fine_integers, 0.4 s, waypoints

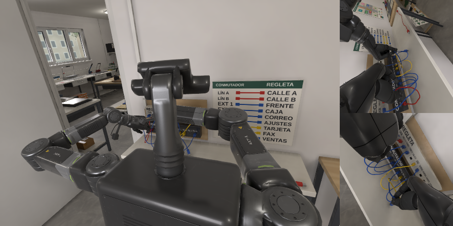R 480 218 998, 8 -19 -98, 93 38 0, 0, tips 14 40 126, 17 49 125, 7 44 70, -10 40 62, -21 39 56. L 459 372 1025, 61 22 -76, -34 94 0, 9, tips 15 -30 124, 15 -64 125, 7 -44 75, -10 -40 66, -21 -39 60. Base. Camera -254 -143 1456, 84 40 -36, 40 -91 -10
48014,21754,99782,16520,24596,-1656,0,1373,4011,12565,1699,4888,12484,659,4374,6988,-966,4029,6198,-2057,3895,5597,45938,37182,102479,-4210,24099,1503,896,1525,-3000,12426,1510,-6388,12513,654,-4404,7453,-990,-3975,6623,-2132,-3913,5975,0,0,0

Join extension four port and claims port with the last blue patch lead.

45834,21778,100603,16525,24612,-1687,0,1644,5629,12047,1907,3681,12013,660,4374,6592,-959,4020,5795,-2039,3900,5275,45980,37192,102456,-4212,24108,1505,913,1503,-2956,12436,1459,-6400,12558,649,-4399,7457,-994,-3982,6639,-2100,-3909,6010,4,-4,0
